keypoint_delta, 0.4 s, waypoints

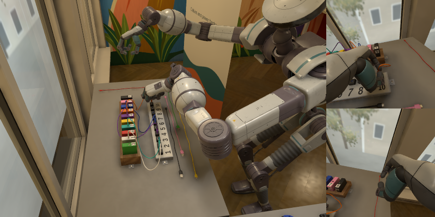R -197 640 1323, -6 93 -36, -100 -6 2, 6, tips 24 39 134, 26 77 136, 8 54 93. L -65 819 1129, -17 93 33, 95 6 31, 0, tips 24 -46 133, 28 -68 136, 9 -56 79. Base. Camera 880, 0 61 79, 100 0 0

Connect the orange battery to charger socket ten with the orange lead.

R500500500t500500500i500500500m500500500 L500504500504500501496499498t504477486i505523482 B500500500
